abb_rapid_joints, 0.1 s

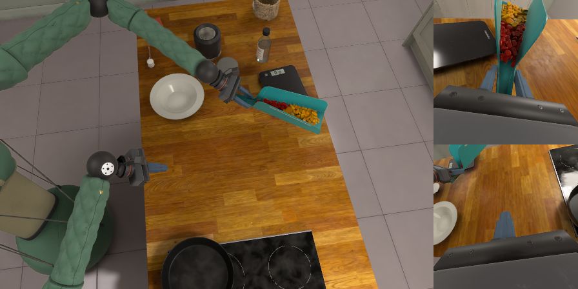R joints 67 6 -72 109 31 -80 -128, 687 318 195, 59 50 -64, 64 -76 0, 0. L joints 55 83 -69 93 -127 23 38, 826 746 78, 83 6 -55, 8 -100 1, 37. Torso joints 729. Camera 1035 34 1240, -19 38 -91, 91 41 -2
T_ROB_R: MoveAbsJ [66.9,6.0,-72.1,109.5,31.2,-80.0,-127.9], vmax, fine, tool0;
T_ROB_R: g_MoveTo 0.0;
T_ROB_L: MoveAbsJ [54.6,83.0,-68.6,93.3,-126.6,23.2,37.9], vmax, fine, tool0;
T_ROB_L: g_MoveTo 37.2;
Set_torso [728.6];

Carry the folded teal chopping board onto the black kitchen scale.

T_ROB_L: MoveAbsJ [51.7,82.5,-65.7,93.6,-141.1,28.6,55.7], vmax, fine, tool0;
T_ROB_L: g_MoveTo 28.2;
